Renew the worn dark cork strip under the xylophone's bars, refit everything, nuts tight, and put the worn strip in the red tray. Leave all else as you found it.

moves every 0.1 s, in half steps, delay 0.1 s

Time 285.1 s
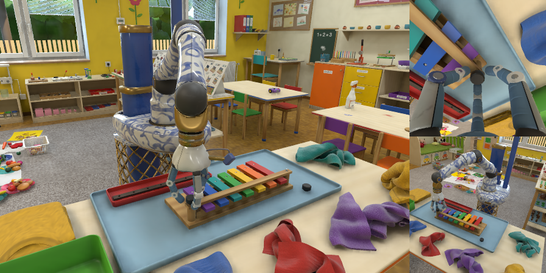C520 R490597404500600500456500410034t500475647i521512647m478512647e482504478

R499502502500390500500
R500502500502388501500
R500502500502388501500
R500502500502388501500
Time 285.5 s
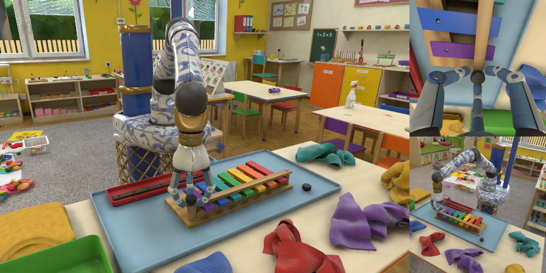C520 R490597404500600500536500407034t500475647i521512647m478512647e477503477

R500502500501390498500
R499502502501388498500i500499499
R499502502500388500500
R500502500500388500500
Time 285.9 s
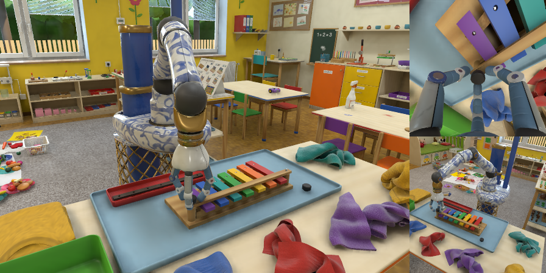C520 R490597404500600500593500464034t500475647i521512647m478512647e471502476

R500502500500390500500
R498502499500390500500
R500502500500386500500
R500504500500388500500
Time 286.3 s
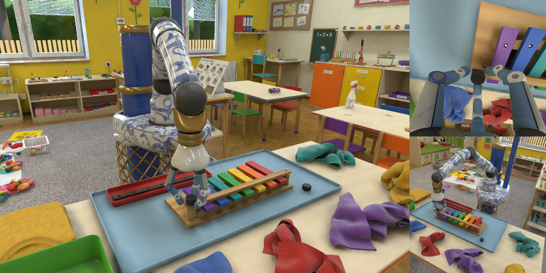C520 R490597404500600500590500543034t500475647i521512646m478512647e466503474

R500504500500388500500
R500502500500396500500
R500502500500434500500
hold
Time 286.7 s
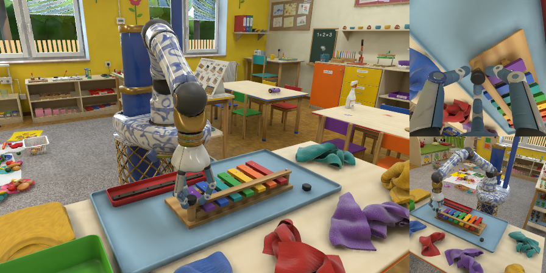C520 R490597404500600500541500591034t500475647i521512646m478511647e461504473

hold
Rm501502499
Rt500503500i498499500m505500499
Rt500505500i496498500m506499500
Rt500505500m504498500
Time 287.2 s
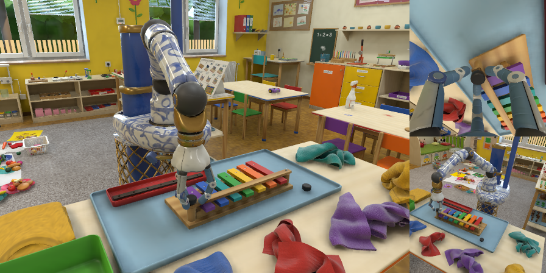C520 R490597404500600500540500592031t500477647i520512646m480512646e461504473

Rt500505500i496498500m504497500
Rt500501499i499499499m502499499
Rt500504498i495497497m506496497
R500502500500506500500t500505497i494496496m507496496
R500502500500544500500t500506498i494496498m507496497
